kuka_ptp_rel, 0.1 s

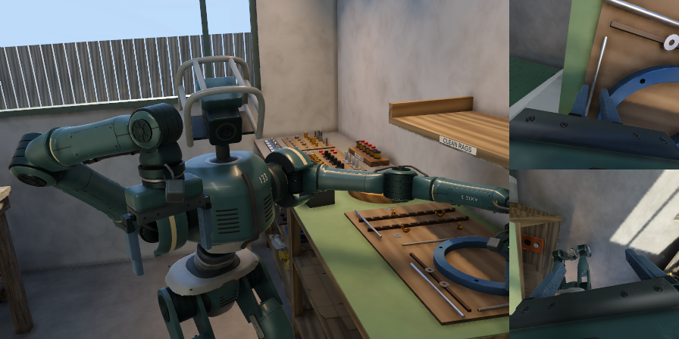R joints -14 133 38 94 -47 101 -152, 383 -323 315, 0 0 -100, 0 -100 0, 110. L joints 89 31 -80 32 -98 94 -117, 626 389 54, 0 0 -100, -89 46 0, 22. Torso joints 318. Base. Camera 953 -556 623, -78 56 -28, 59 80 -7

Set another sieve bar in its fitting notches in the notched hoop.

; hold
